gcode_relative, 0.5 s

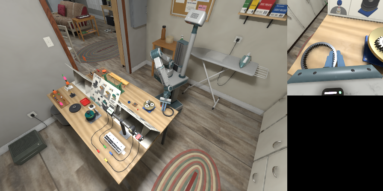R 451 413 838, 59 47 -66, 62 -78 0, 10. Base. Camera 1014 924 1811, -38 -58 -72, -84 55 -1

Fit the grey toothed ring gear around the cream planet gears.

G91 G1 X6.8 Y-7.3 Z67.7 A0.0 B0.0 C1.1 S0.3
